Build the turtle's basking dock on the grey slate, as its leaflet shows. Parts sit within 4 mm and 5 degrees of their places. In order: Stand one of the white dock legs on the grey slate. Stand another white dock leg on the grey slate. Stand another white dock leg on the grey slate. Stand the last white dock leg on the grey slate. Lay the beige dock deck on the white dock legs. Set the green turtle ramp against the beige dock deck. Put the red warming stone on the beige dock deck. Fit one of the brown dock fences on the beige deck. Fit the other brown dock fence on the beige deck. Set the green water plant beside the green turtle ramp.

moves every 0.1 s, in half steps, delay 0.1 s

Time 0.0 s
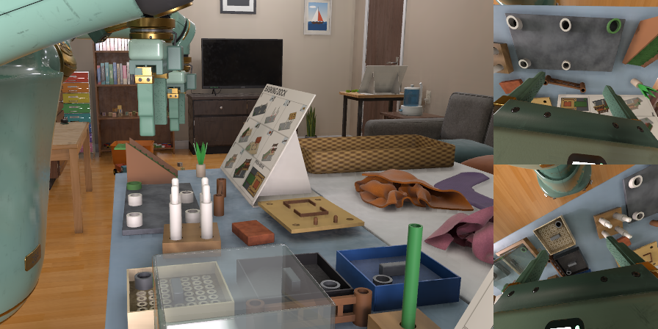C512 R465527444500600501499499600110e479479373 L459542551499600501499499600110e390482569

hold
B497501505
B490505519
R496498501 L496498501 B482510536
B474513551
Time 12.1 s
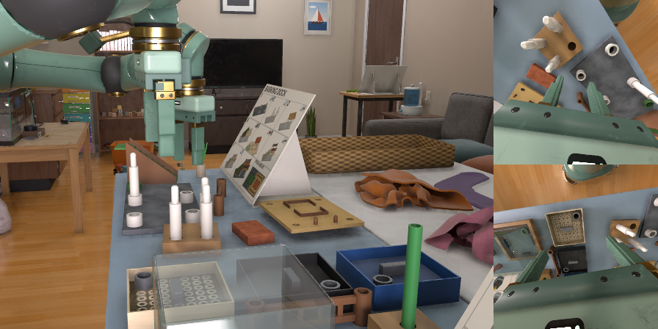C512 R469531427501600500468500595110e463485355 L473553495499600500428499569046e425513550

L539508457
L518504479
hold
hold
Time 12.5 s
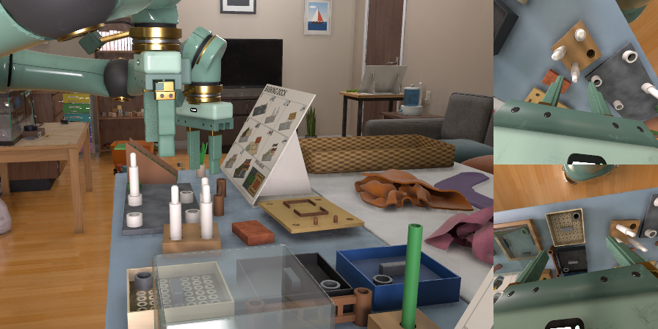C512 R469531427501600500468500595110e463485355 L480554487500600500428500569046e431514537

hold
L500522500
L500544500
L500564502500502500500
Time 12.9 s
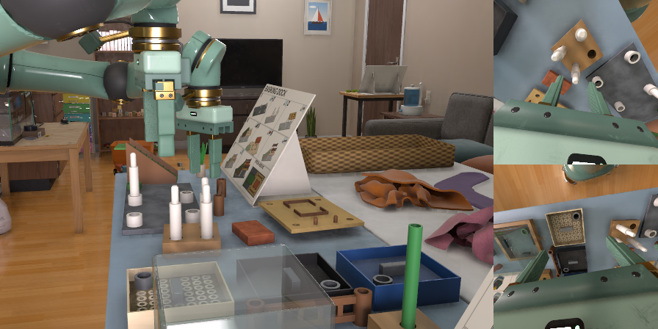C512 R469531427501600501468500595110e463485355 L480557487500600500428500569046e431516538

L500572502e489558494
L498562500
L498542498
L500520500
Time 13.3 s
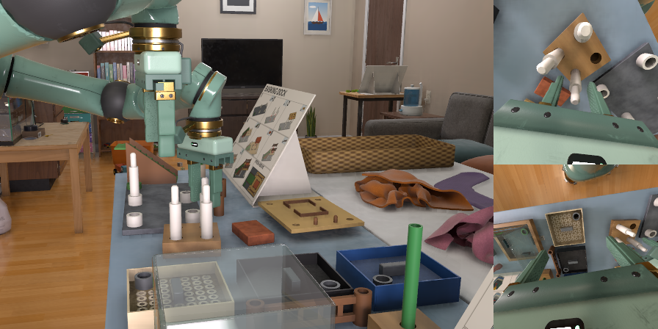C512 R469531427501600501468500595110e463485355 L480571487500600500429500570046e429526536

hold
hold
L498498500500500500460
L498498500500500500460
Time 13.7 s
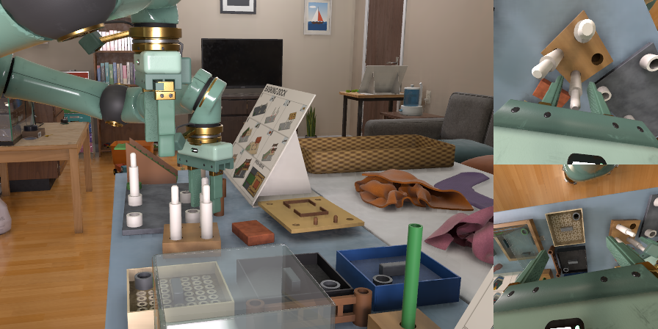C512 R469531427501600501468500595110e463485355 L480573487501600500429501570046e429528536

L500498500500500500460
hold
hold
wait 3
L496498499
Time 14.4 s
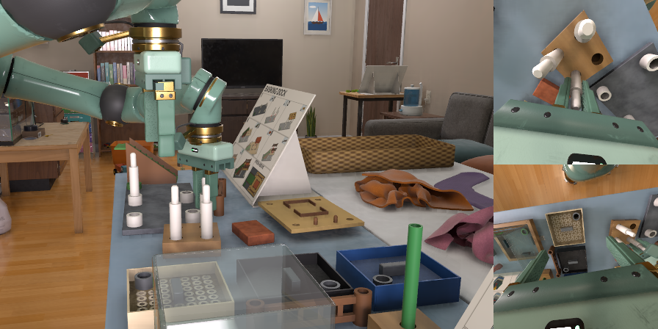C512 R469531427501600501468500595110e463485355 L480573487500600500429500570020e429528536

hold
hold
hold
L500478500
L500454500
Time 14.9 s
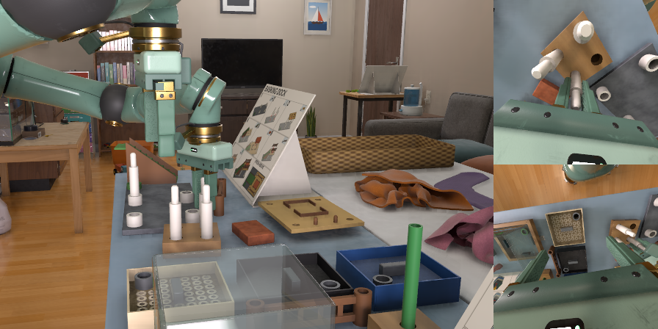C512 R469531427501600501468500595110e463485355 L480573487500600500429500570020e429528536

L498434500
L498430500
L500454500
L500484500
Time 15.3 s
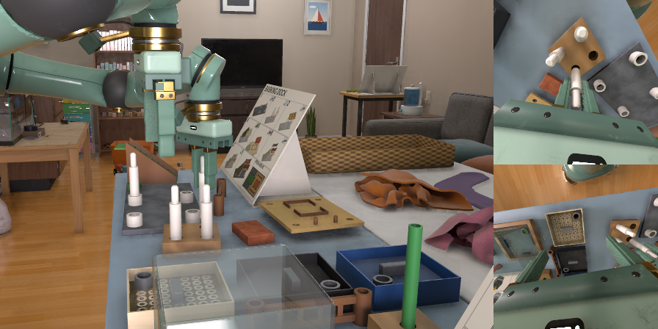C512 R469531427501600501468500595110e463485355 L480560487501600500429501570020e431519538

hold
hold
L492500519e491510515
L486502542
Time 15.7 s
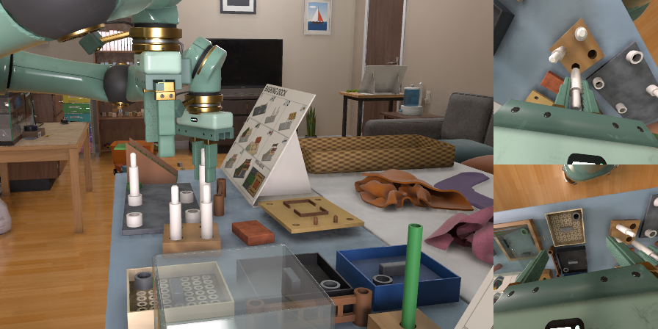C512 R469531427501600501468500595110e463485355 L480559487500600500429500570020e431517538

L478504573
L471506596
L466506610e444514579
L465506615e438516576
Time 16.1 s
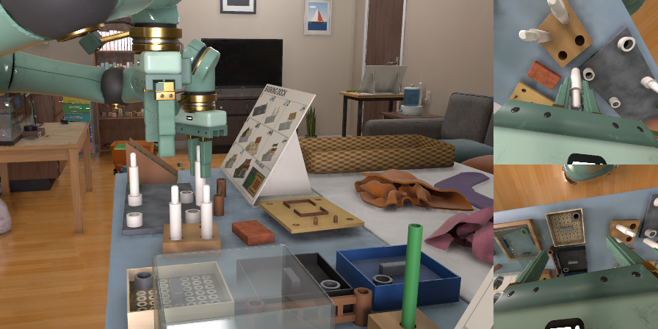C512 R469531427501600501468500595110e463485355 L476559501501600500429501570020e424519549

L465508617e433512570
L465508615e432508564
L466506612e434508554
L469506604e438508545
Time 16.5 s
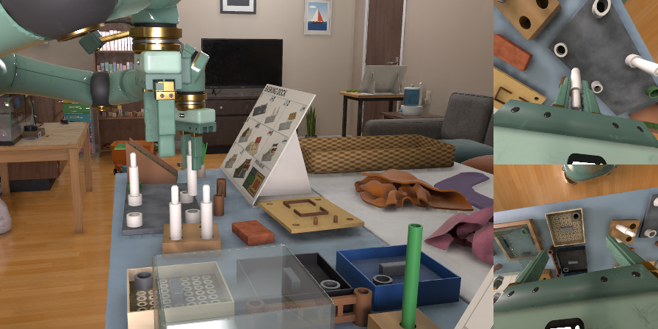C512 R469531427501600501468500595110e463485355 L469561526501600500429501570020e411522565

L476504581
L483502554502498500500
L491502527
hold
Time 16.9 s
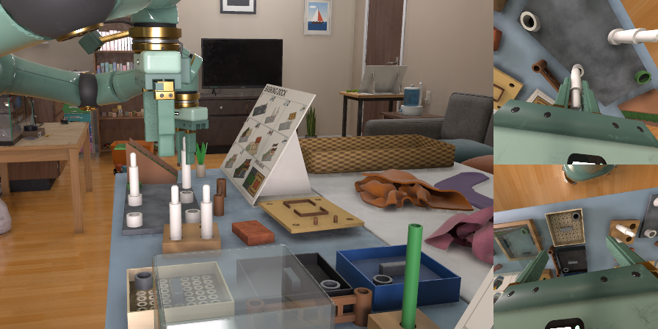C512 R469531427501600501468500595110e463485355 L464562543501600500428500570020e400523572

hold
hold
L500508498
L500518498
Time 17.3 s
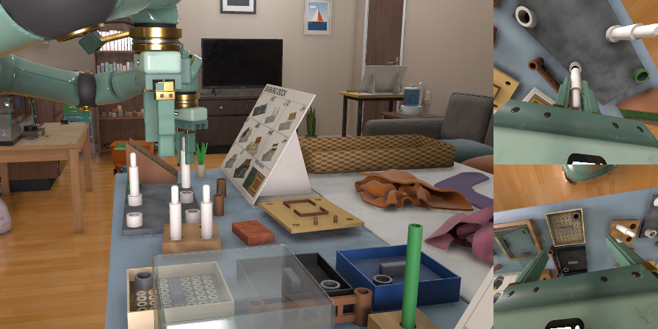C512 R469531427501600501468500595110e463485355 L464563545501600500428500570020e400523573

L500522500
L500524500
L498526498
L498528498
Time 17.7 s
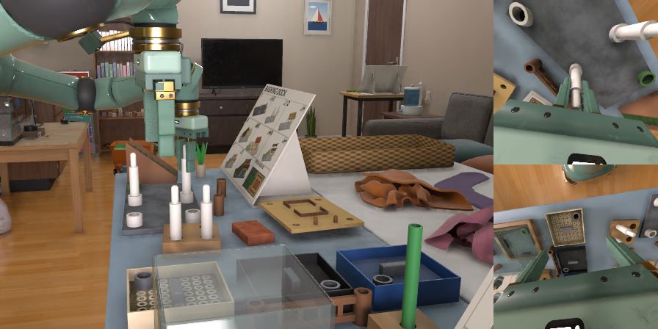C512 R469531427501600501468500595110e463485355 L464568544500600500428500570020e399526572

L498516500
L498504500
hold
hold
L500500500502500500520
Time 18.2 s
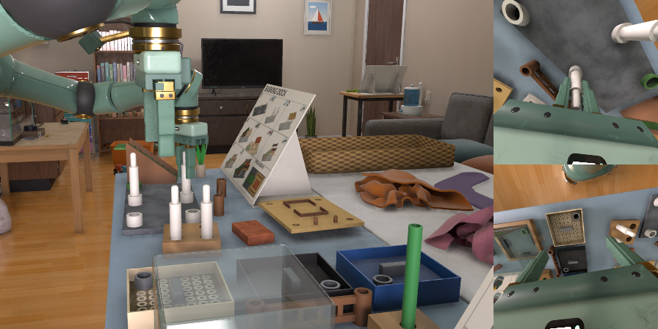C512 R469531427501600501468500595110e463485355 L464571544501600500428500570020e399528572

hold
hold
hold
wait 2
R499508518500500500460 L498476500
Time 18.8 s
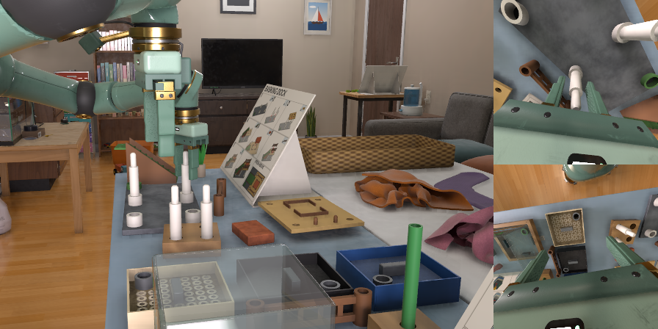C512 R469531427501600501468500595110e463485355 L464571544500600501428499570040e399528572

R498520540500500500460 L498452500
R497536569500500498460 L500424500e509458508
R496548593500500498476 L497406506498504500500
R495554607 L485406526498516500500
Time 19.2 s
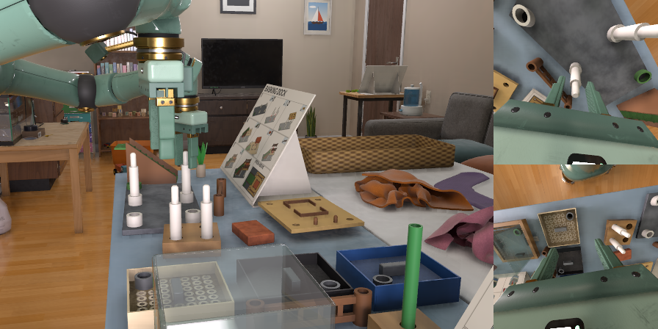C512 R469536435501600500469500595062e467486363 L464562544501600501428500570040e400523573

R495556611 L470418551500532502500
R495554609 L458438571500546502500
R495550601 L451454584500554500500e441472531
R495540577 L446464589500558500500e433474530
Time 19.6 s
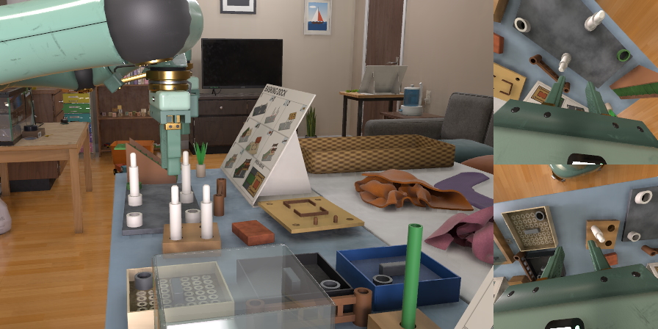C512 R469547458500600500469500595046e475492386 L459545554501600501445500583040e395512578

R498526551 L446468589500560502500e438474525
R499512524 L449470586500558502500e441476519
L452474578502552500500e446478516
R500498500 L462478560502540500500e464484509
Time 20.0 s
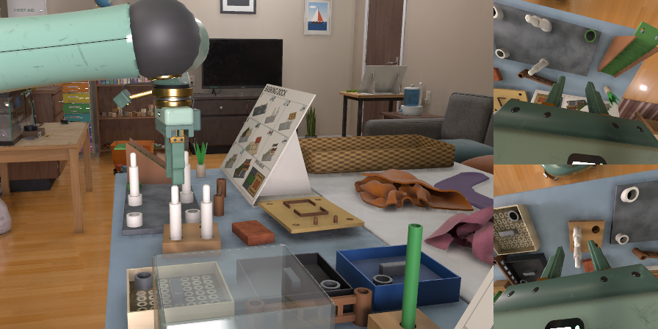C512 R468554470500600500468500595046e475495398 L448538573501600500485500599040e381507584

L474486540500526500500e476490506
L488492518500514500500
L497498506
hold
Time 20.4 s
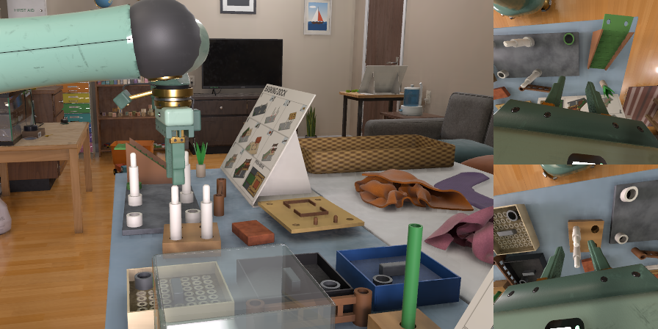C512 R468554470501600501468499595046e476496398 L443535583501600500507500600040e375505585

hold
R498518502
R498542502
R498564502
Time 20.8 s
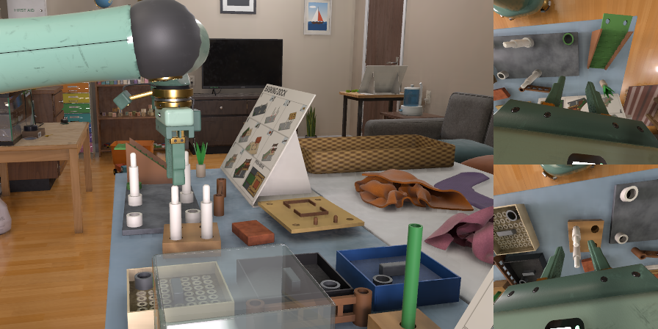C512 R468555470501600501469499595046e476496398 L443535583501600500507500600040e375505585

R500572500e502550500
R498560500502500500500
R498540500
R500518500
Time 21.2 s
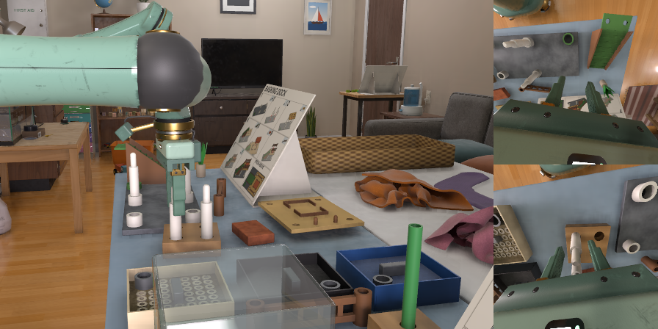C512 R468569471500600501469499595046e476506399 L443535583501600500507500600040e375505585

R498506500 L498498500
hold
hold
R500498500500500500460
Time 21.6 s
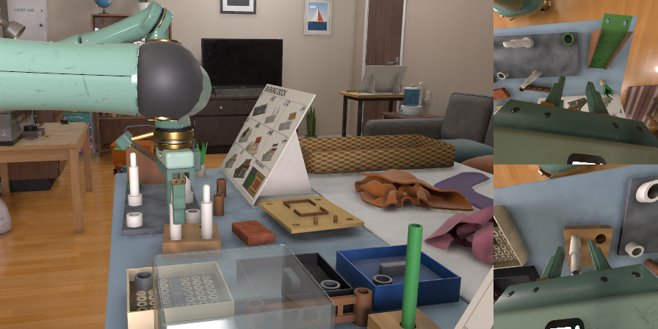C512 R468571471500600501469499595046e476507399 L443534583501600500507500600040e375505585

R500498500500500500460
R500498500500500500460
R498498500500500500480
hold
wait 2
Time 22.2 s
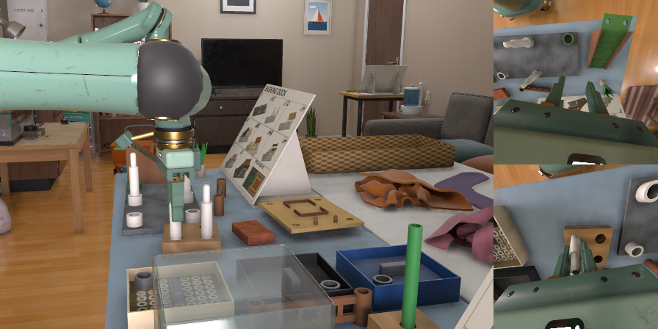C512 R468571471500600501469499595020e476507399 L443534583501600500507500600040e375505585

R500500498
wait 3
R498478500
R498454500
R498434500
R500430500
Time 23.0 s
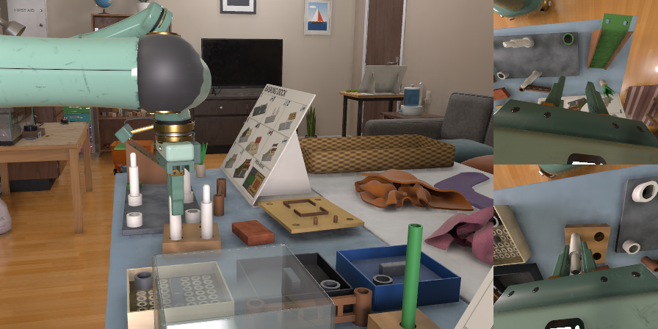C512 R468567471500600501469499595020e476504399 L443535583501600500507500600040e375505585

R500454500
R500484498
hold
hold
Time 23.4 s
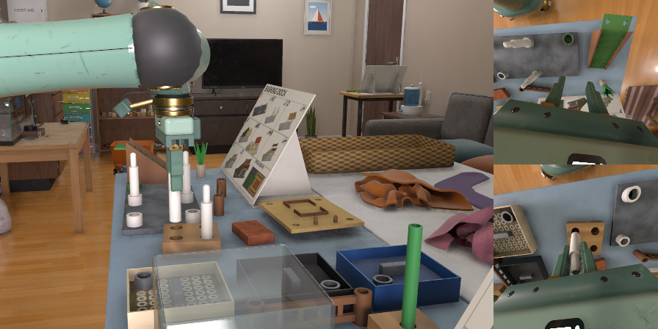C512 R468557471500600501469499595020e476498399 L443535583501600500507500600040e375505585

R487500514
R474502530
R458504549
R443506564
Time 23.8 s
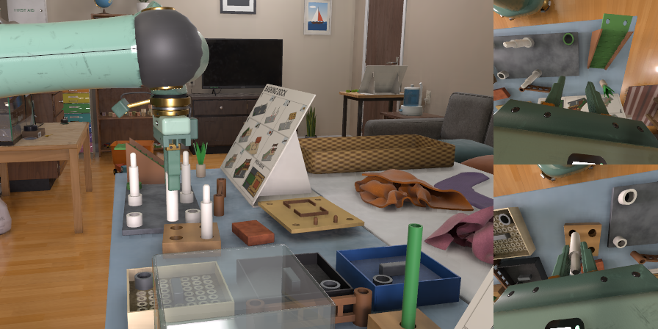C512 R466558474500600501469499595020e476498402 L443534583501600500507500600040e375505585

R432508574e482516584
R430508578e475518587
R434508577e469514584
R439508570e467512575
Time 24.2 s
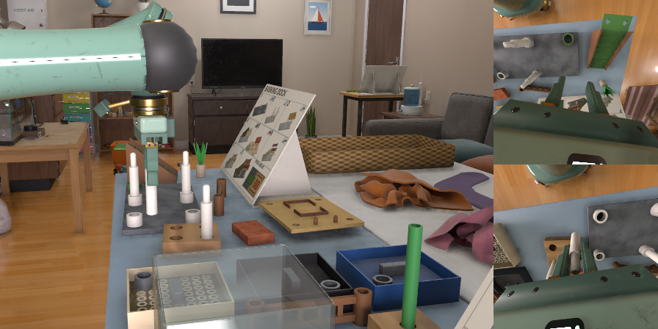C512 R453560489500600501469499595020e472501419 L443535583501600500507500600040e375505585

R453506552
R469502535
R485500515
hold
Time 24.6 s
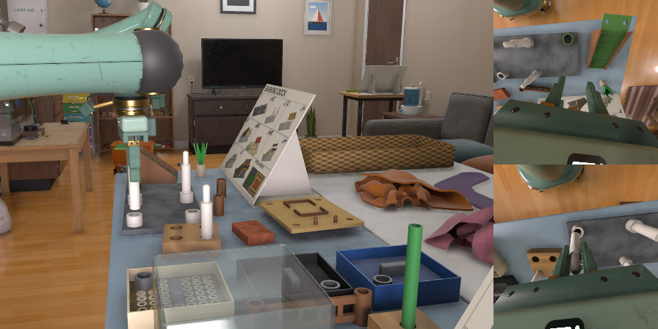C512 R443561501500600501469499595020e466503432 L443535583501600500507500600040e375505585

hold
hold
R500506500
R500512500
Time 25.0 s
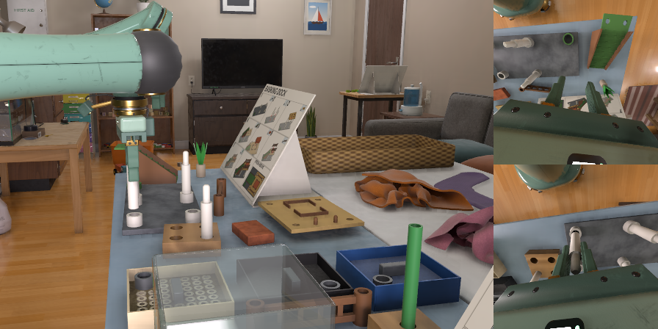C512 R443561502500600501469499595020e466503433 L443534583501600500507500600040e375505585

R500514498
R500516498
R500520500
R500522500
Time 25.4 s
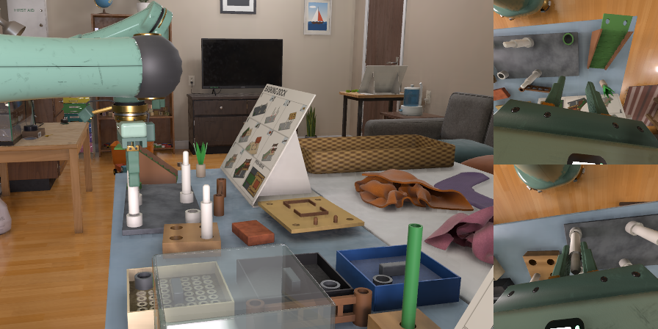C512 R443564501500600501469499595020e466505433 L443535583501600500507500600040e375505585

R500522500
R500522498
R498514500
hold
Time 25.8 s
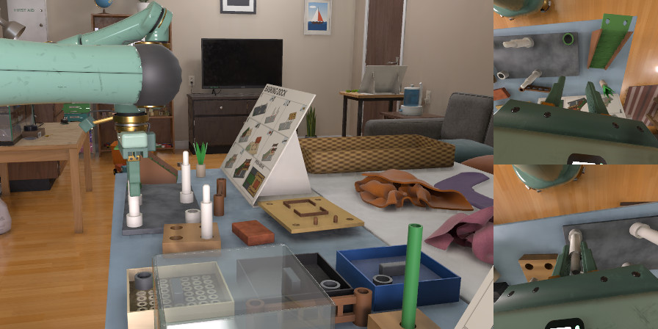C512 R443569502500600501469499595020e466508433 L443534583501600500507500600040e375505585

hold
hold
R500500498500500498520
hold
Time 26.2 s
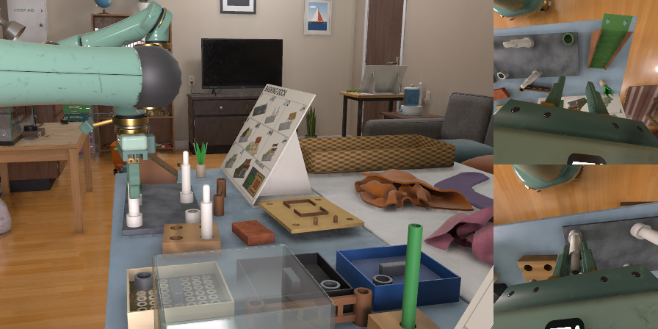C512 R443570502500600501469499595020e466508433 L443534583501600500507500600040e375505585

R500500498500500500500
hold
hold
hold
R498478500
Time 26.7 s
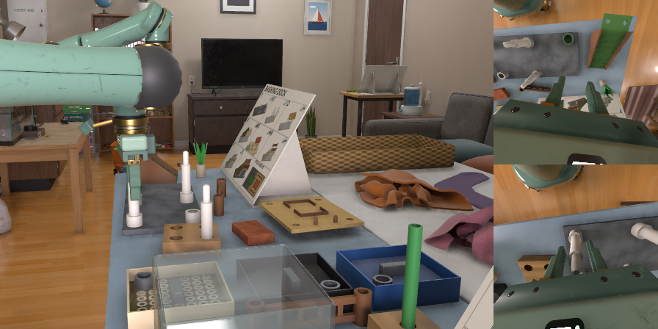C512 R443570501500600501469499595040e466508433 L443535583501600500507500600040e375505585

R498456500
R500426500
R503408496e501448494
R520414483
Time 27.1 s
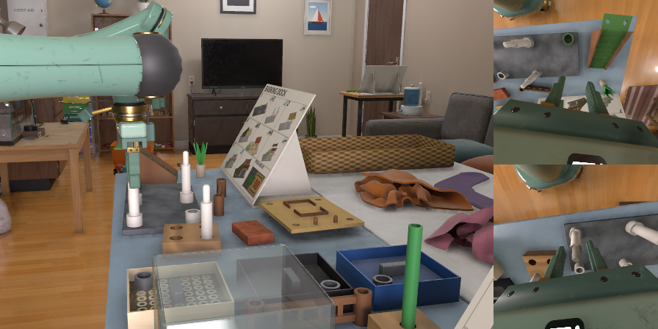C512 R443561502500600501469499595040e466502433 L443535583501600500507500600040e375505585

R541436467
R569468450
R590494436500500500506
R597512429
